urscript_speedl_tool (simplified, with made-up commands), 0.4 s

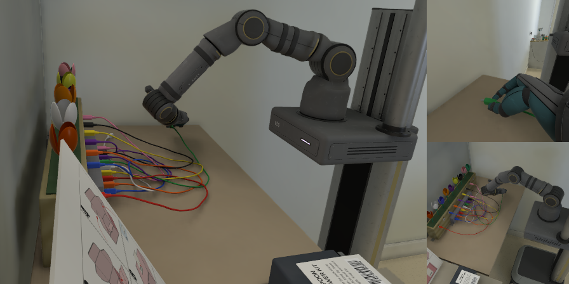R -101 361 1162, -36 64 68, 88 0 47, 0, tips 13 30 104, 14 50 105, 5 37 55. Base. Camera 413, 3 33 94, 100 -10 0

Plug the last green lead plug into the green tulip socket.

speedl(in_tool([0.113, -0.153, -0.031, 0.80, 0.00, -0.67]), a=5)
rq_move(255)
set_thumb([0.000, 0.000, 0.000])
set_index([-0.001, 0.003, 0.001])
set_middle([0.000, 0.003, -0.005])
set_base([0.000, 0.000, 0.000])
